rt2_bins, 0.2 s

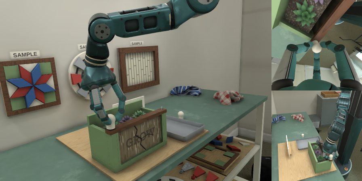R 415 424 175, -27 -3 -96, -96 -8 28, 23, tips 0 -21 152, 17 10 152, -17 10 152. Base. Camera -13 751 361, 68 -70 -21, -72 -69 -7

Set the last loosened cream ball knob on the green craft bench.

0 128 128 128 128 129 216 240 128 128 128 128 128 128 128 128 128 128 128 128
